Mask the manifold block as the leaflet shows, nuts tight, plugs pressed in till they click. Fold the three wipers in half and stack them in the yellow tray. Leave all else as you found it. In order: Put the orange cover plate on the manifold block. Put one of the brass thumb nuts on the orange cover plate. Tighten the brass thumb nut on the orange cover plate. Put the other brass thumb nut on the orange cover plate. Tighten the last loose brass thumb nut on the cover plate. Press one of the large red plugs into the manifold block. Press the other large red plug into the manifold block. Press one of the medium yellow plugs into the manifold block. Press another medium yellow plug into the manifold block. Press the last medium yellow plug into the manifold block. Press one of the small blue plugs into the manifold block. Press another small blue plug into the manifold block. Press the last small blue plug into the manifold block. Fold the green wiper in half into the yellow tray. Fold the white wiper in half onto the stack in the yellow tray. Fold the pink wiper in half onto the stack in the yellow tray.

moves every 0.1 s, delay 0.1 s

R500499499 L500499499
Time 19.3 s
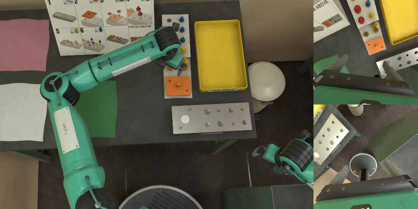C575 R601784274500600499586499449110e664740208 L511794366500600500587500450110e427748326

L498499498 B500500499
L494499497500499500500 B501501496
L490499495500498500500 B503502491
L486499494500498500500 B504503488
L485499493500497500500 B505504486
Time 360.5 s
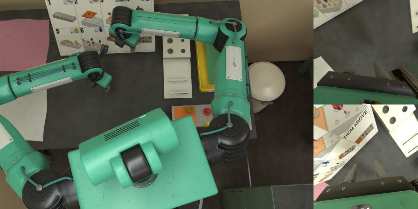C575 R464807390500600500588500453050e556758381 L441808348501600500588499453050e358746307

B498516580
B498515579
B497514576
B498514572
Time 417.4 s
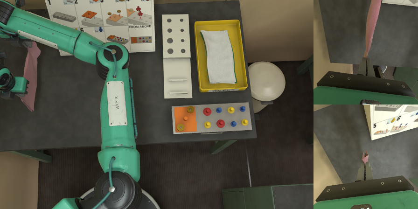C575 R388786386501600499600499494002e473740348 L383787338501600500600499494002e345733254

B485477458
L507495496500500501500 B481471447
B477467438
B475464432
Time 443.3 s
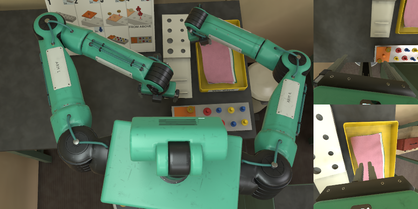C575 R558821403532595502594468511014e614755347 L505790334500600500599500487110e421738371

R500492499
R500495499
hold
hold
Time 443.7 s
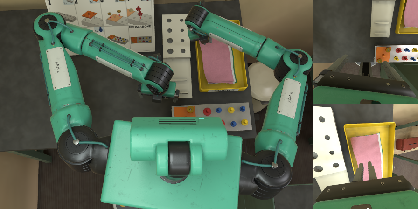C575 R558819403532595502594468511014e615754348 L505790334500600500599500487110e421738371

hold
R502495499500501501540
R503490499500503502540
R506484499501505503540
R509479499501507505540
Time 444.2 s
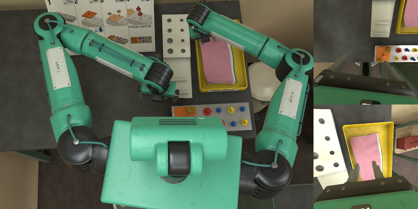C575 R560815403530595502595470507055e617752347 L505790334500600500599500487110e421738371

R512474499501509506540
R515471497501510506533e518495492
R519472495501509506500
R523476493501508506500
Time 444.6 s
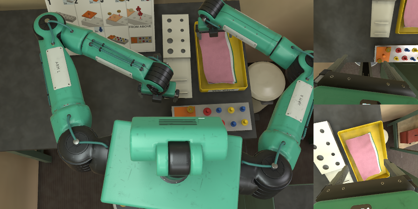C575 R566803402521598500598479493110e626749343 L505790334500600500599500487110e421738371

R526481492501508505500
R528485490500507504500
R529486489500506504500
R530487489501506504500
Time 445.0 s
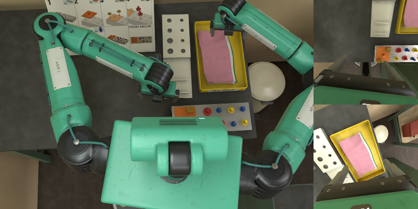C575 R578796398514599499597486482110e638747335 L505790334500600500599500487110e421738371

R530487489501506504500 L500499499
R530488489500506504500
R530487489500506504500
R530487489500506503500
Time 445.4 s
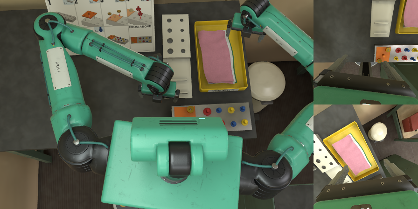C575 R592791394507600499596493473110e649744325 L505790334500600500599500487110e421738371

R529487489500506503500
R529488490500506504500
R526489490501505504500
R522490491501504503500
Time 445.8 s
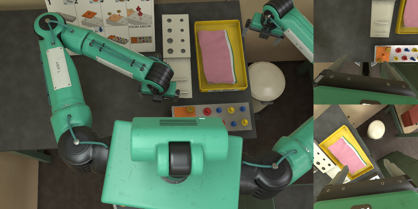C575 R604786390501600500594499465110e658742315 L505790334500600500599500487110e421738371

R515493494500503501500
R509495496500502501500
R503497498
hold
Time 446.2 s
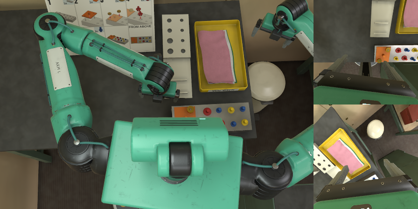C575 R609784388499600500593501462110e660741311 L505790334500600500599500487110e421738371

hold
hold
hold
hold
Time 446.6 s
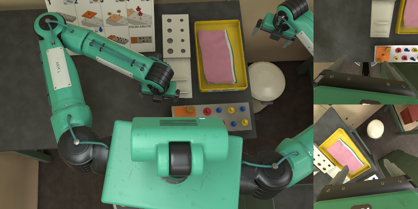C575 R609784388499600500593501462110e660741311 L505790334500600500599500487110e421738371

hold
hold
hold
hold
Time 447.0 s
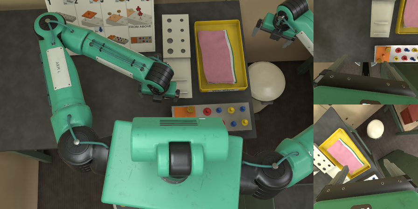C575 R609784388499600500593501462110e660741311 L505790334500600500599500487110e421738371

done
